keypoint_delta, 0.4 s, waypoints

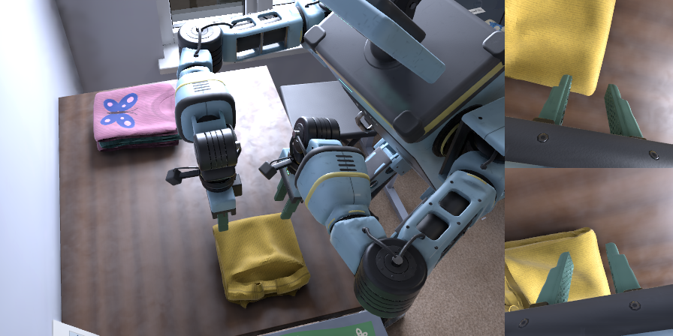R -63 920 653, 1 100 0, -24 1 97, 40. L 70 921 684, -25 96 -6, -24 0 97, 40. Base. Camera 985, 0 76 65, 100 0 0

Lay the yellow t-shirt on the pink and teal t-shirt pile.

R500528501499501505502501493 L500526503501500495498500506
